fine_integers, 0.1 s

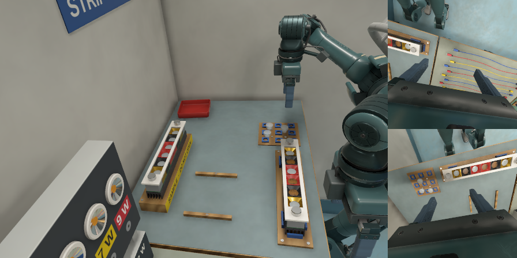R 325 -165 272, 1 0 -100, 4 100 0, 80. L 281 307 278, 0 0 -100, 0 100 0, 110. Base. Camera 440 645 715, 19 -81 -56, -98 -15 -12
32509,-16539,27196,680,31355,30,8000,28135,30719,27830,-36,31406,-21,11000,0,0,0

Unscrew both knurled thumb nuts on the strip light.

31855,-18021,27296,664,31404,-58,8000,28146,30735,27824,-38,31406,-8,11000,1,-13,-1
